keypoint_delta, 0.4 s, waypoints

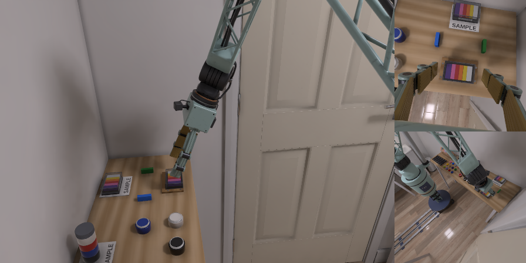R -90 532 844, -42 91 -3, -9 -1 100, 114. Camera 618, -1 44 90, 100 3 0

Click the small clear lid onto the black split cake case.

R535449504502500498501502498
